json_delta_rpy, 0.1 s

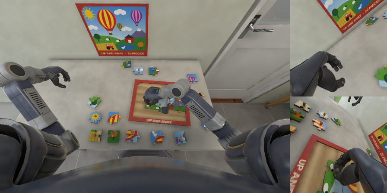R 377 -29 31, 0 3 -100, 38 93 3, 5, tips 15 35 124, 23 56 125, 6 56 124, -10 41 61, -21 40 55. L 444 426 136, 0 0 -100, -100 0 0, 26, tips 15 -26 124, 24 -68 125, 6 -67 125, -10 -40 66, -21 -40 59. Base. Head 0 62. Camera 97 1 636, 47 0 -88, 0 -100 0

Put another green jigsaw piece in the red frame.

{"right": {"grip": 0.05, "thumb": {"thumb_x": 0.0, "thumb_y": -1.6, "thumb_z": 0.0}, "index": {"index_x": 0.6, "index_y": 1.7, "index_z": 0.8}, "middle": {"middle_x": 0.0, "middle_y": 1.4, "middle_z": 0.3}}, "left": {"grip": 0.28}}
